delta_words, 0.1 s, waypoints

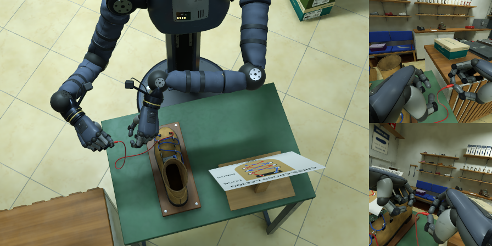R -245 1402 537, 67 68 -29, 26 -58 -77, 0, tips 17 37 107, 19 53 109, 7 45 65, -10 42 58, -22 41 52. L -190 1408 556, -58 77 -27, -25 15 96, 5, tips 18 -32 107, 18 -62 108, 7 -44 74, -10 -40 66, -21 -39 59. Base. Camera 1589, -1 92 40, 100 1 0

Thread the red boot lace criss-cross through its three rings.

R right 27 down 18 away 5 tipnear 1 ccw 1 tipright 3t501505498i501495497m500500500r501500499l500500500 L left 5 up 2 near 2 tipleft 1t500500500i500500500m500500500r500500500l500500500 B500500500
